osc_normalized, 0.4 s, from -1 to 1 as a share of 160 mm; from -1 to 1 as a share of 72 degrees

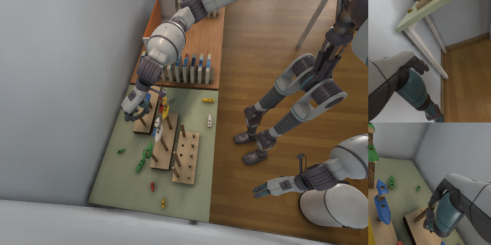R 764 -70 892, 5 2 -100, 97 24 6, 3, tips 24 40 133, 27 69 136, 9 56 78. L 249 382 652, 0 0 -100, -100 0 0, 119, tips 21 14 152, 30 -130 154, 6 -130 154. Base. Camera 618 406 1627, -6 -46 -89, -96 27 -8

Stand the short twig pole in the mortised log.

[-0.016, -0.004, -0.060, 0.006, -0.023, -0.001, 1.00, 0.000, 0.000, 0.000, 0.000, 0.000, 0.000, 0.000, 0.000, 0.000, 0.000, 0.000, 0.000, 0.000, 0.000, 0.000, -1.00, 0.000, 0.000, 0.000, 0.000, 0.000, 0.000, 0.000, 0.000, 0.000, 0.000, 0.000, 0.000]
